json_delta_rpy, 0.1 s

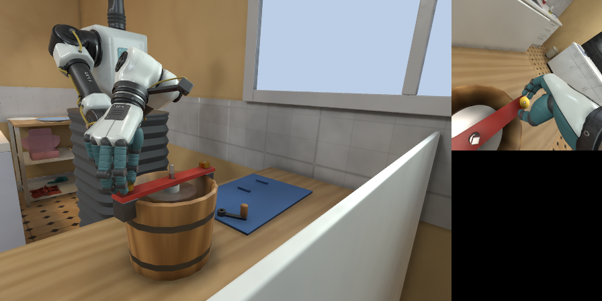R 586 -307 202, -1 0 -100, 59 -81 -1, 32, tips 14 23 124, 24 70 125, 6 70 125, -10 40 59, -22 40 54. Base. Camera 986 -513 366, -62 75 -23, 76 65 4

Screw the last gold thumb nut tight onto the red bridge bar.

{"arm": {"rotation": {"roll": 0.0, "pitch": 0.0, "yaw": 11.8}, "grip": 0.32, "thumb": {"thumb_x": 0.9, "thumb_y": 1.3, "thumb_z": -0.2}, "little": {"little_x": 0.2, "little_y": -0.9, "little_z": 3.0}}}
